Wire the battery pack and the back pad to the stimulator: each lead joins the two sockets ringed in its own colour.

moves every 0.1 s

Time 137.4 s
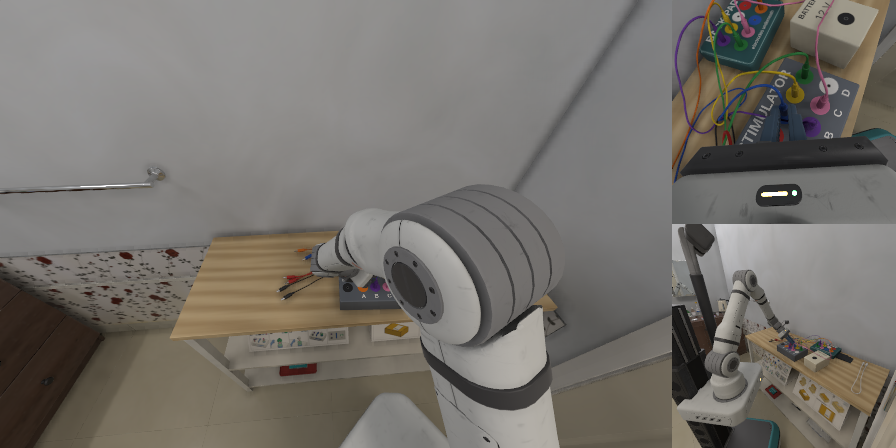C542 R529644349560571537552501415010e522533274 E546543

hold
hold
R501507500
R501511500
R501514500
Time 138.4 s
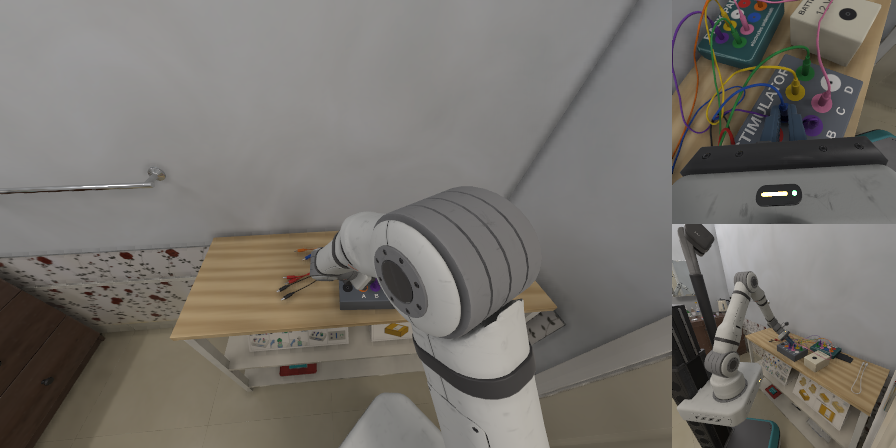C542 R529647350561570538552501414010e521534276 E546543

R501503500
hold
hold
hold
hold
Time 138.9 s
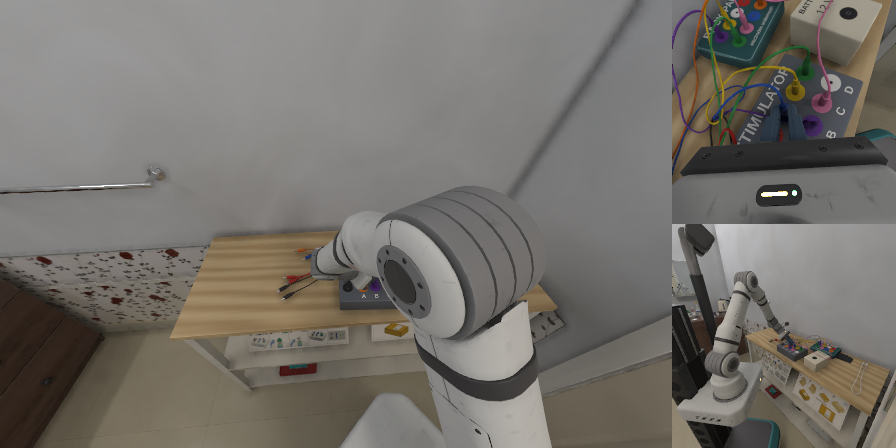C542 R529647349560570537552501415010e521534275 E546543

hold
hold
R501503500499501500510
hold
hold
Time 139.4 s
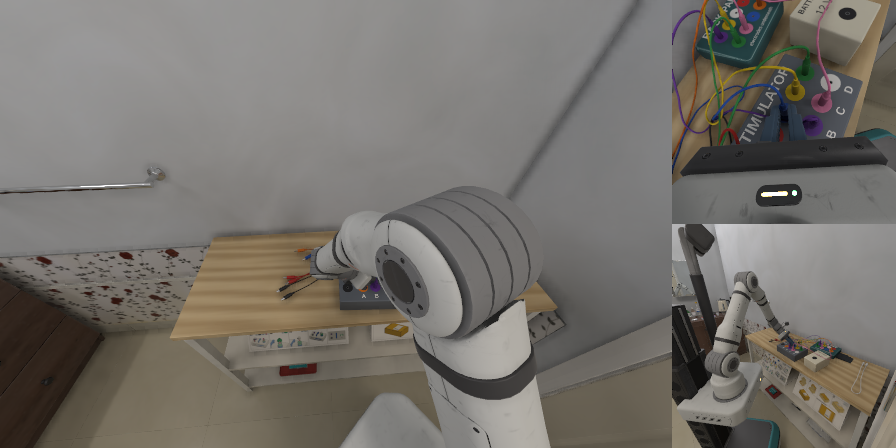C542 R529647349561570537551500414013e521534276 E546543

hold
R500500500500500501497
R494492497499500502500
R487483492497500505500
R481469488496500508500
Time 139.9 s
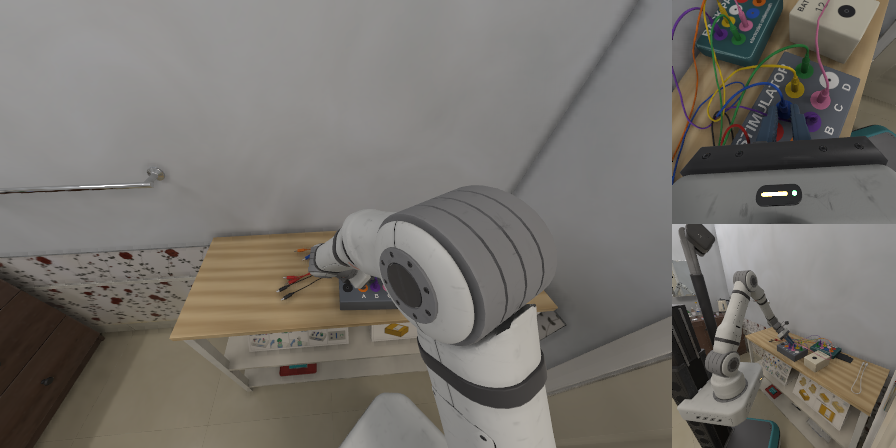C542 R527644348558573535551500414017e522532273 E546543

R478459486494501511510
R478451487493501513500
R481448488492501514500
R486446491493501514500
R490446495493501514500
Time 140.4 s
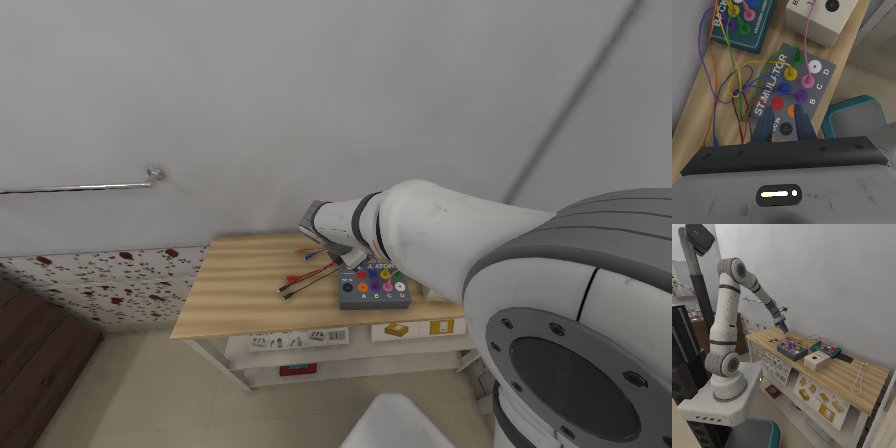C542 R517620342540588525550502413027e531522256 E546543

R489457501492501514500
R486471508492500513500
R482486514492500513500
R479495517493501513500
R478502519493502513500
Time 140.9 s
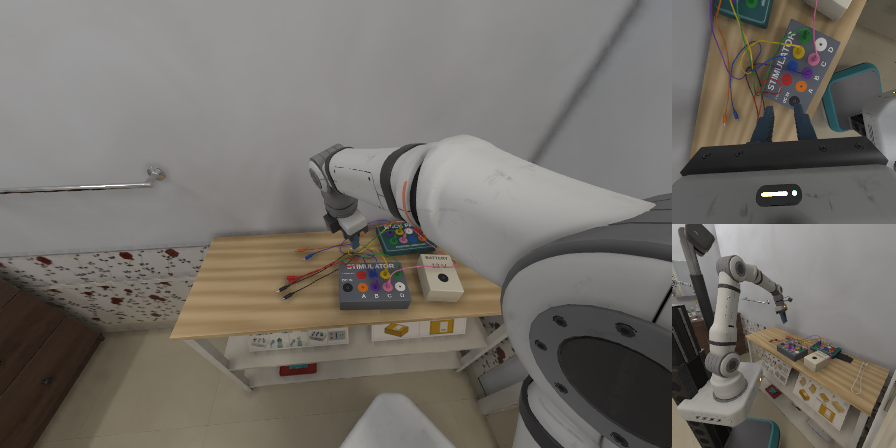C542 R509606346518598512548502413027e534522257 E546543

R476506521493501514500
R476510522493501514500
R476511523493501514500
R475513523493501513500
R475514523493501513500
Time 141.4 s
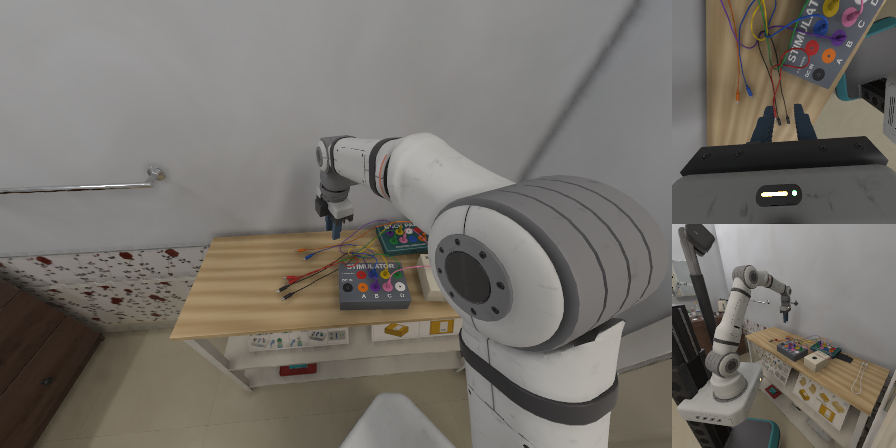C542 R496610357494600499546502411027e530530273 E546543

R475515522493500514500
R475515523493500514500
R476516522493501514500
R477517522493501514500
R478518520493501514500
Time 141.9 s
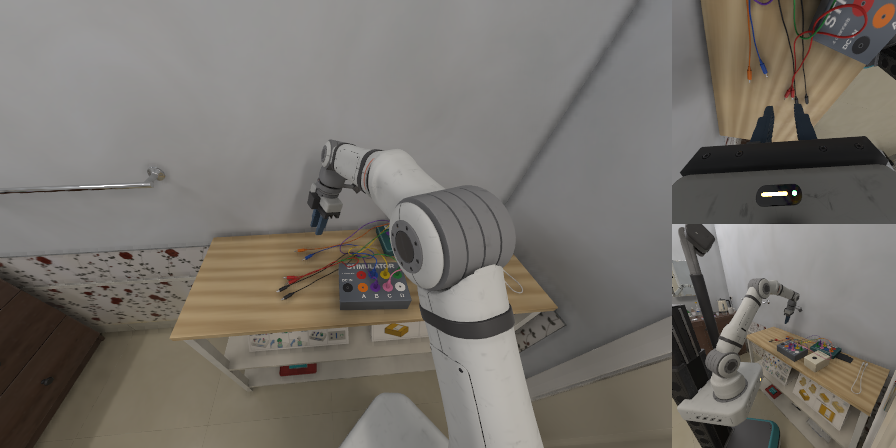C542 R485618368472595488545502411027e528544290 E546543

R480520519493501514500
R484523515493501514500
R487526512493501514500
R490527509493501513500
R493527506493501513500
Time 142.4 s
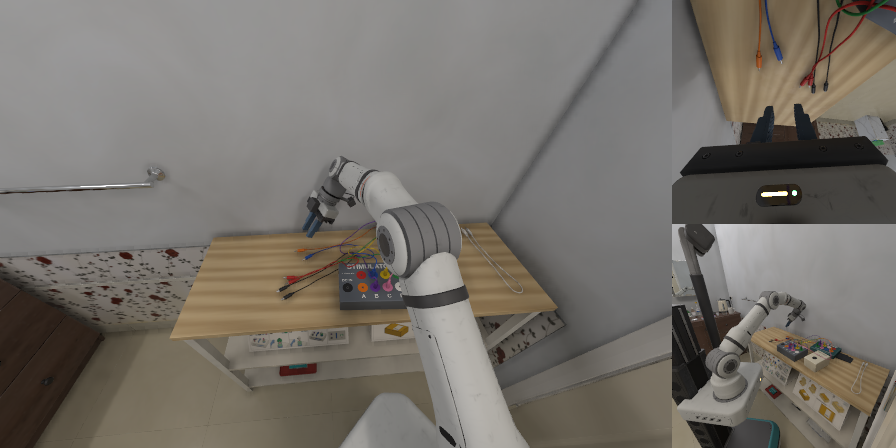C542 R476629377450583477543501410027e528560304 E546543

R496526503493501512500
R498523502495501510500
R499516501497501507500
R499506500499500503500
hold
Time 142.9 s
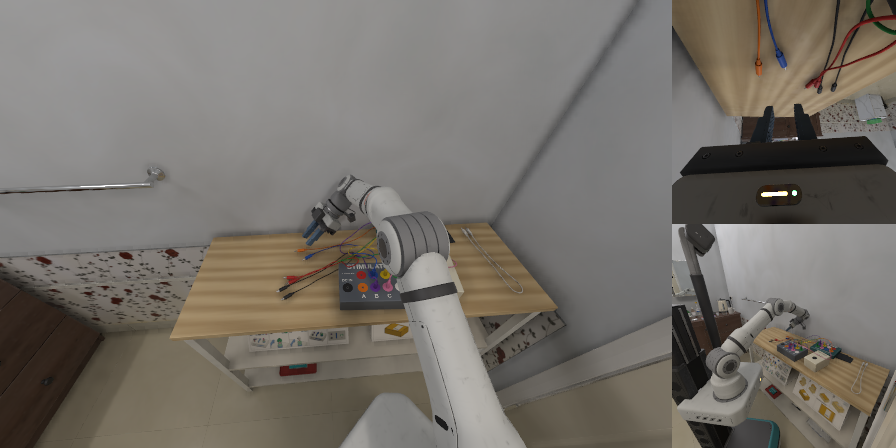C542 R474641378436571471542500409027e530568310 E546543

hold
R500509498
R500519498500499500500
R499527499
R500529500
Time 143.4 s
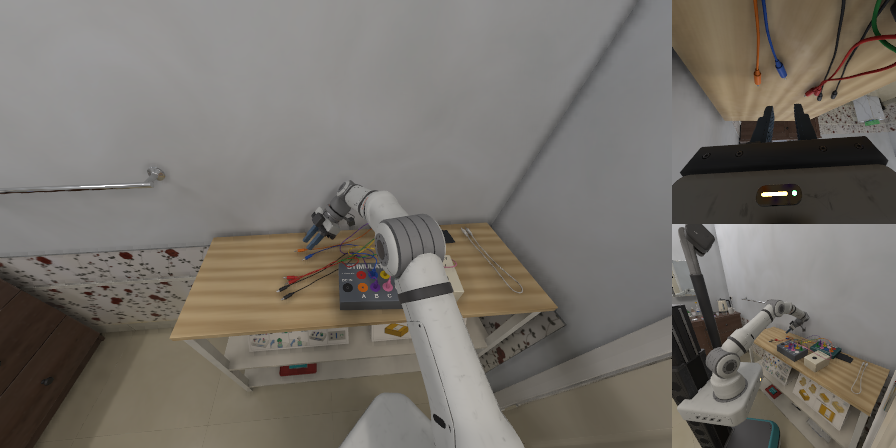C542 R474647378436571470543500410027e529571311 E546543

R500529500
R500527500
R500523500
R500518500
R500513500
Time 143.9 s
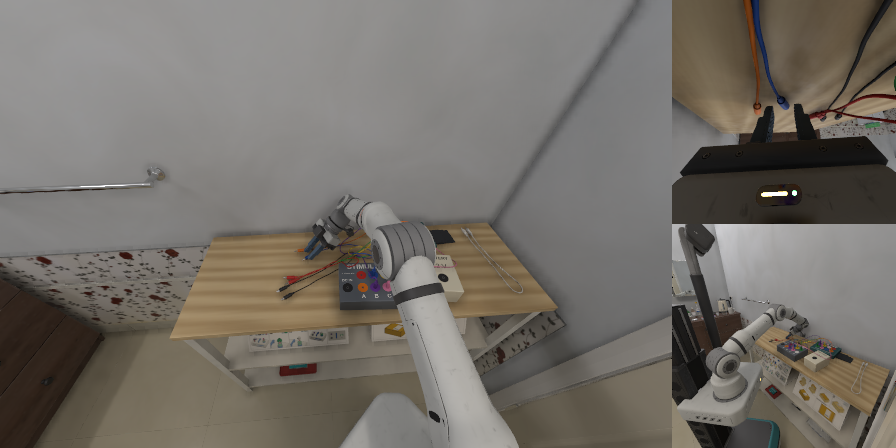C542 R474660378436571470543500410027e529578314 E546543

R500508500
hold
hold
R500502500500500499473
hold
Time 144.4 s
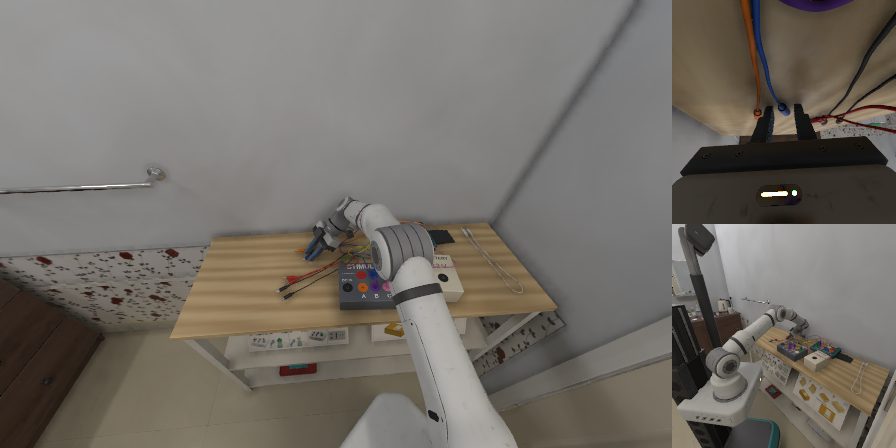C542 R474662378436571470543500410024e529579314 E546543

hold
hold
R500502499
hold
hold
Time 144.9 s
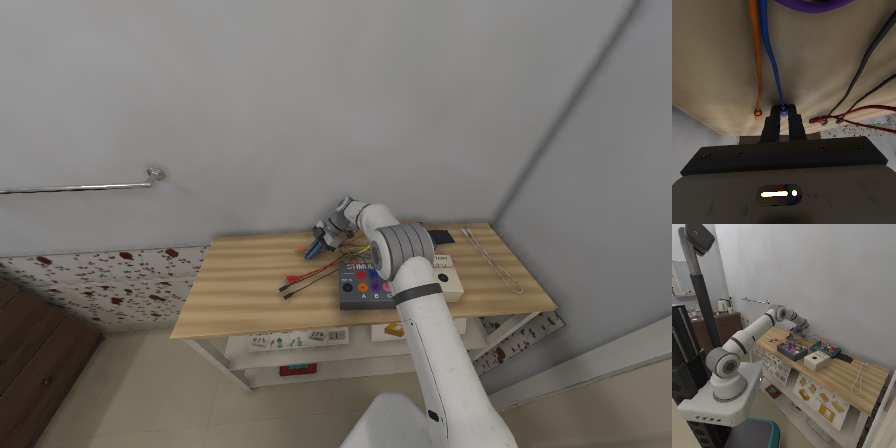C542 R474662378436571470543500410010e529579314 E546543

hold
R499490493
R498479488500499500500
R499473489503497499500
R502477493506495497500
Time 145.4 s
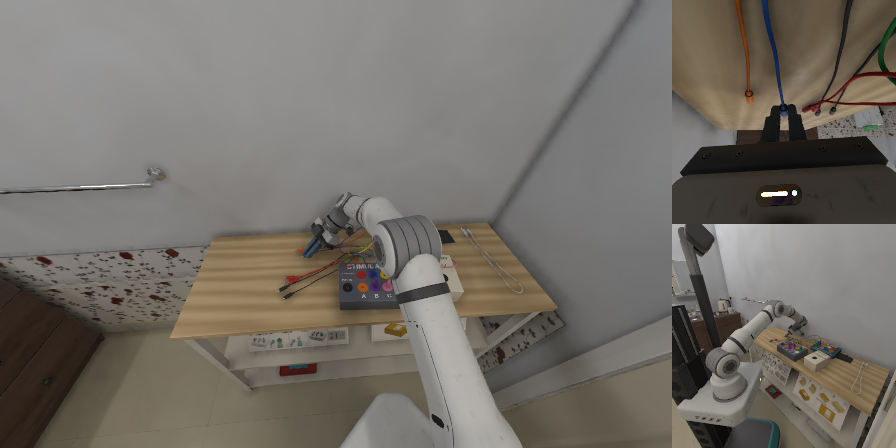C542 R474654374438573471545502411010e529572311 E546543

R507474495509493496500
R513468495513491494500
R521465497515489493500
R528466500515489493500
R534470503515489494500
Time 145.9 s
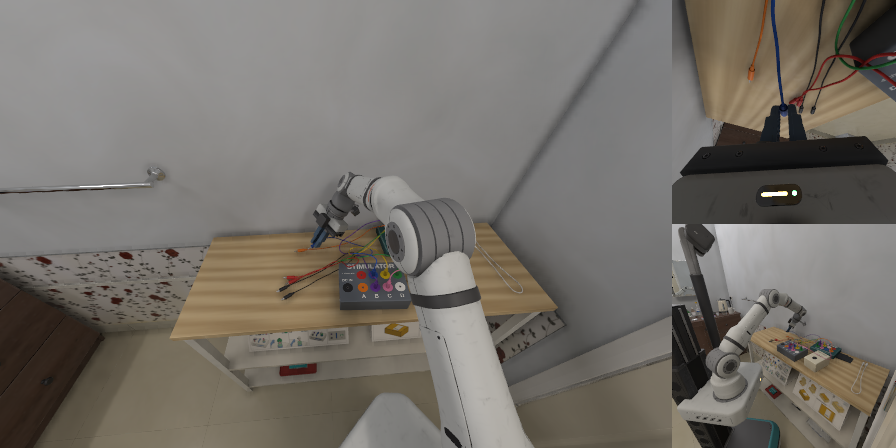C542 R484638373451585480560517422010e531555301 E546543

R537473504515489494500
R538476505515489493500
R540479506515489493500
R541481507515489493500
R542484508515489493500
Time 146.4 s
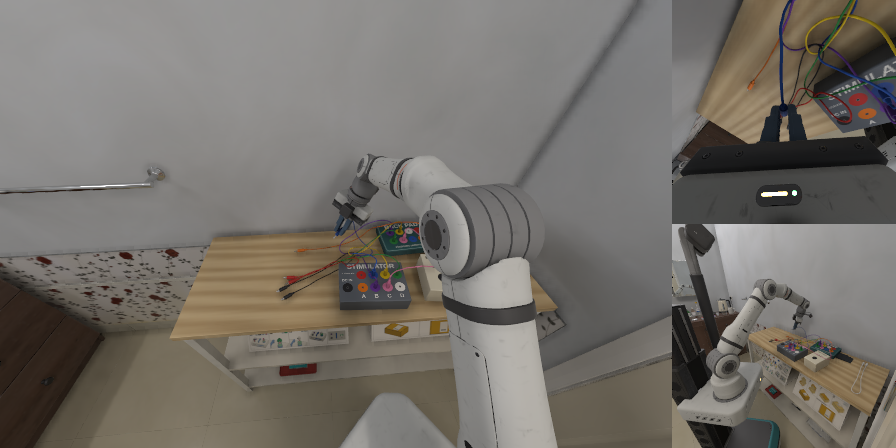C542 R504627376464593496577528442010e538543292 E546543

R543486509515490493500
R543488509515490493500
R543490509515489493500
R544492510515489493500
R544493511515489493500
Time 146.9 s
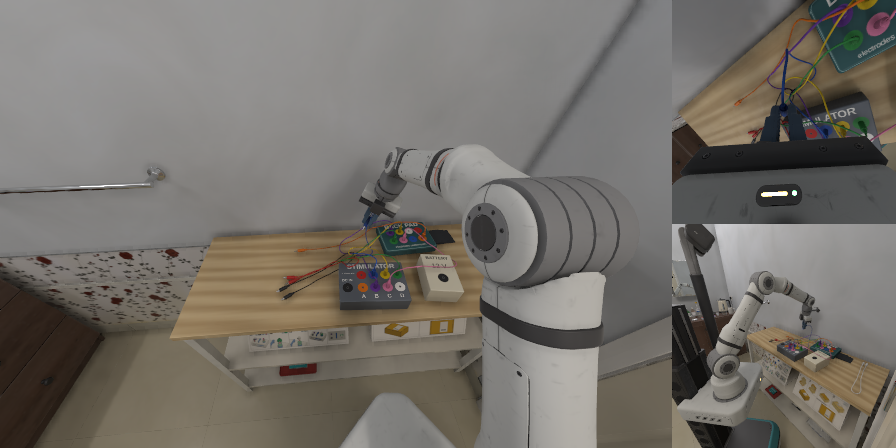C542 R527621381474595516589530467010e545536284 E546543

R544495511515490494500
R544498511515490494500
R545501511515489493500
R544503511515489493500
R544506511515490493500
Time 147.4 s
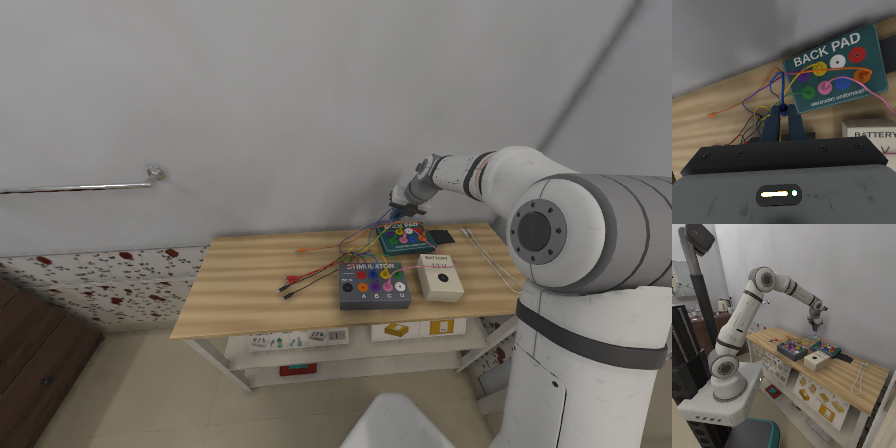C542 R548621386480592534596525490010e553532280 E546543

R543510511515490493500
R541515510515489493500
R538521510515489494500
R534526509515489494500
R525529507515490494500
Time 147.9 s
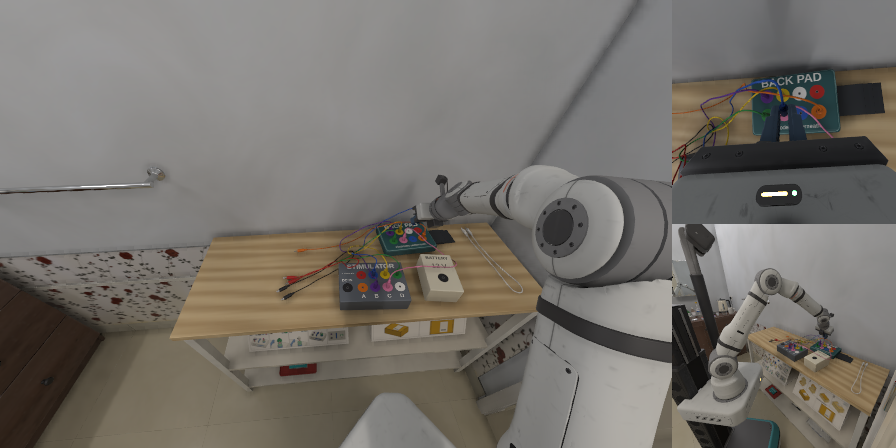C542 R570632391481581556598512516010e562534281 E546543

R517530504514490494500
R510526502513491494500
R505522501511492495500
R502513500508495496500
hold
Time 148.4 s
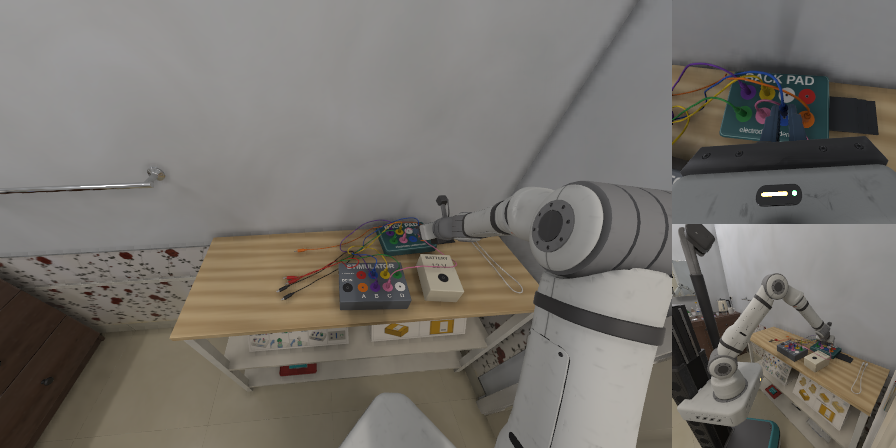C542 R574643392479571567596500530010e567539286 E546543

hold
R499499500
hold
R499505500
R498512499
R498515499
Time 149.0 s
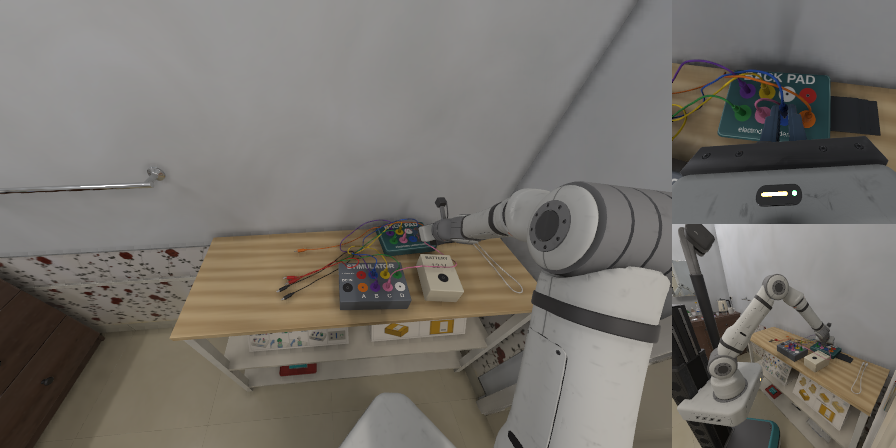C542 R574645392479571567595499530010e567540287 E546543

R499511500
R499507500
R500504501
R500503500
R499505500
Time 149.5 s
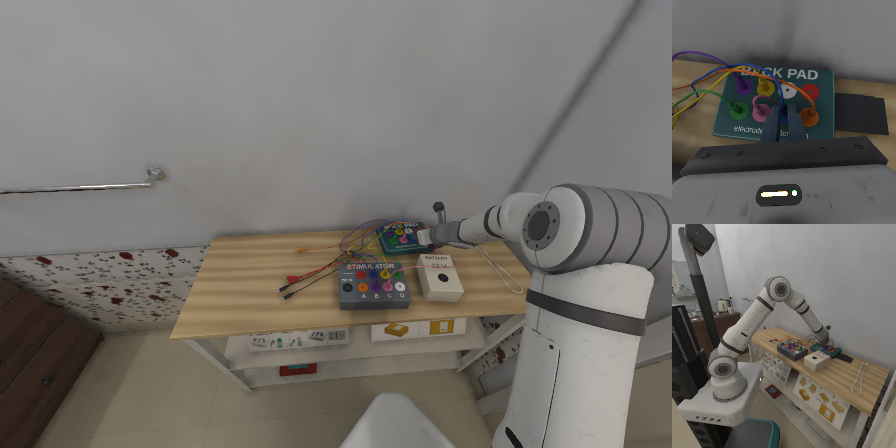C542 R573649392479571568595499530010e567542289 E546543

R499504500
hold
hold
hold
R499505500
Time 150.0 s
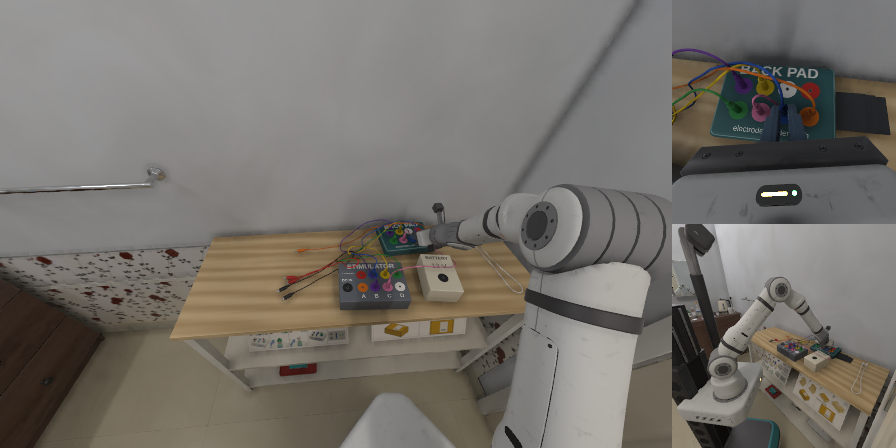C542 R573649392480571568595499530010e567542290 E546543

R499509500
R499512500
R499514500
hold
hold
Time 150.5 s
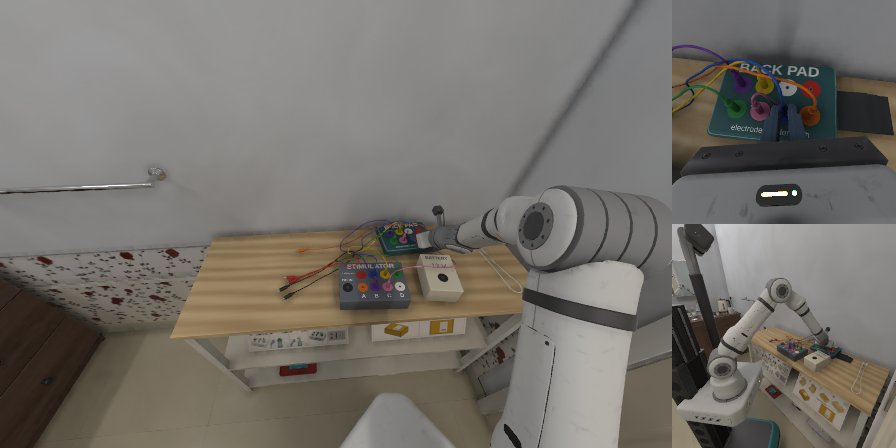C542 R573651392479569569595499530010e568543291 E546543

R499508501
R500505501
hold
hold
hold
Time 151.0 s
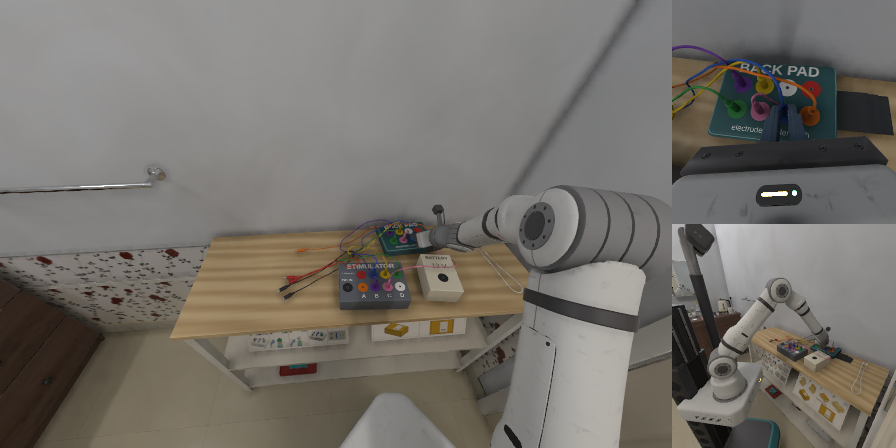C542 R573651392479570568595499530010e568543291 E546543

R499501500
R499498500
R499494500
R500491500
R500490500
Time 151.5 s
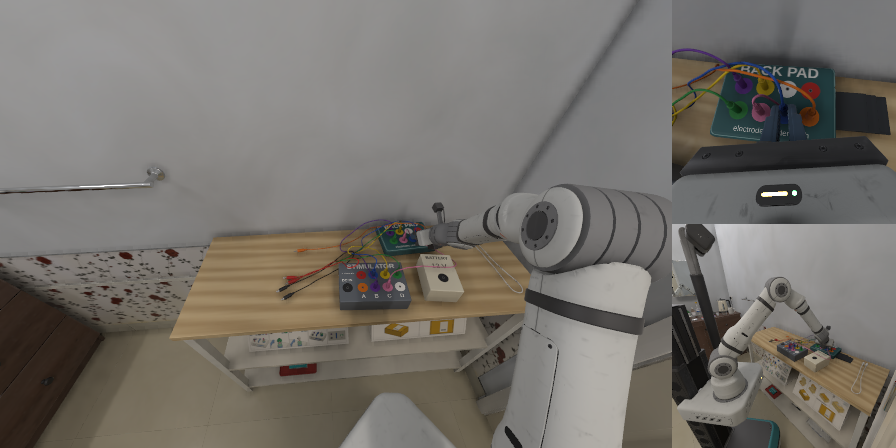C542 R573649392480571567595499530010e567542289 E546543

R500491500
R500495500
hold
R500500500
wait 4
R498501505
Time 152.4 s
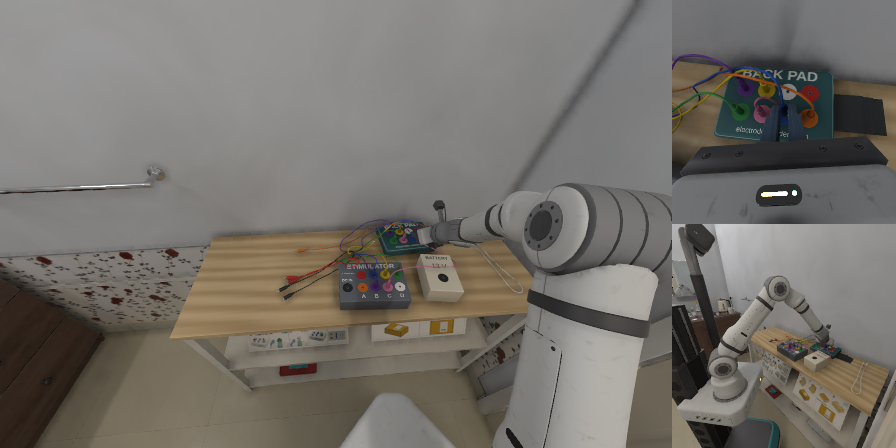C542 R573647392479571567595499530010e567541288 E546543

R496501510
R492501505
R491500494
R495499486
R502499486
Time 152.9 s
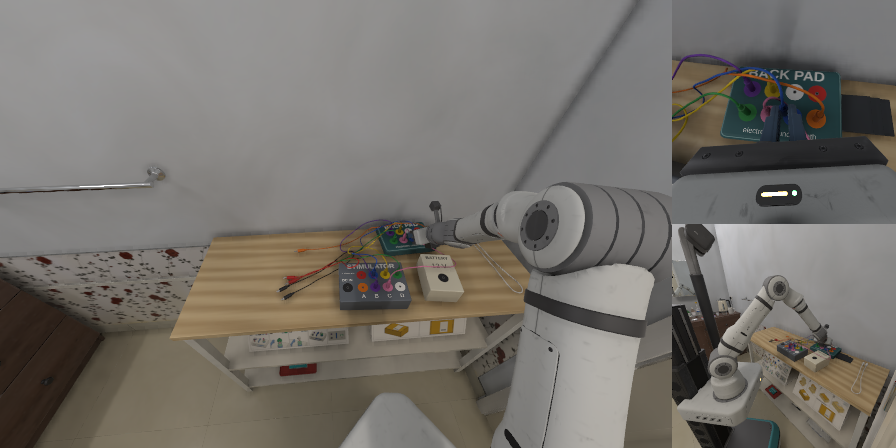C542 R570647391480571568595499530010e566541288 E546543

R509500489
R514500494
R515500502
R512500509
R504500514
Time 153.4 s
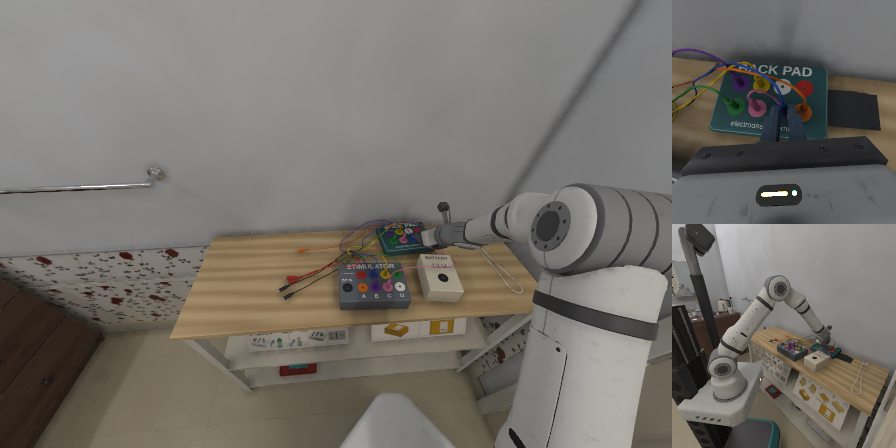C542 R576647391479571567595500530010e569541288 E546543

R498500515
R490499511
R487500505
R492499495
R501499488
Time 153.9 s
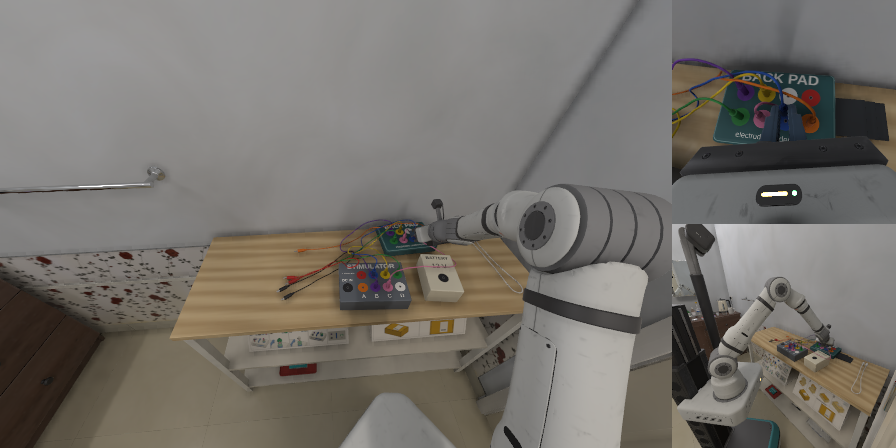C542 R573647393479571567595499530010e567542290 E546543

R504500490
R502502496
R499504500
R499504501
R499504500
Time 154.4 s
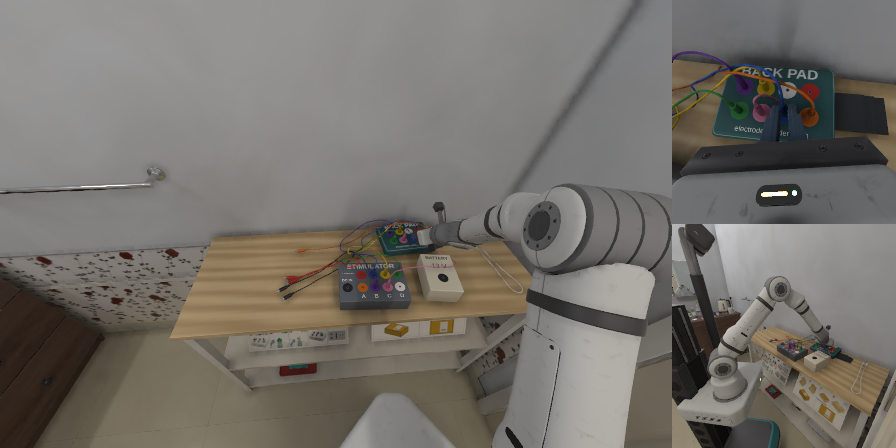C542 R573649392479571568595499530010e567541289 E546543

R500505500
hold
hold
hold
hold
R500505500
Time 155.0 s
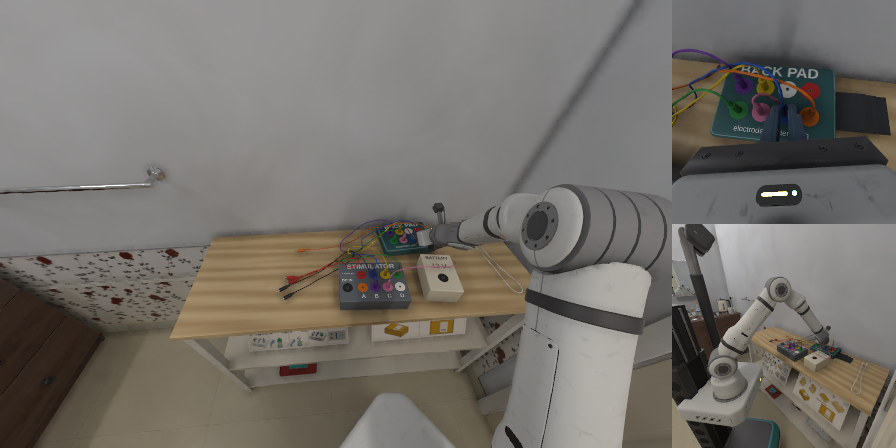C542 R573649392479571568595499530010e568542290 E546543

R500510500
R500512500
R500513500
R500511500
R500509500
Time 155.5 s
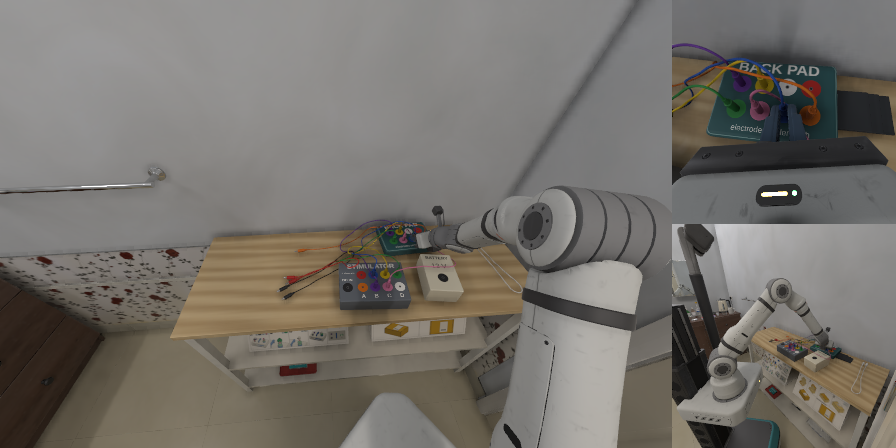C542 R573652392479570569595499530010e568543291 E546543

R500506500
R500503500
hold
hold
R500503500499500500510
hold
